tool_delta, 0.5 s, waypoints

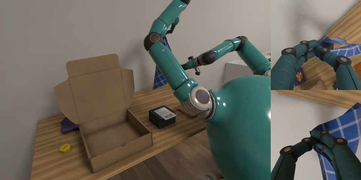R 294 304 1051, -42 41 81, -81 22 -54, 0, tips 0 -4 144, 12 -1 146, -12 3 147. L 175 65 1054, -34 70 63, 82 55 -15, 0, tips 0 4 145, 12 -4 147, -12 -6 145. Base. Camera 1362, -3 39 92, 100 9 0

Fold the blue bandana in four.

R489453493496508480500t500526483i500481489m500477487 L496500501499497464500t500472482i500524487m500519490
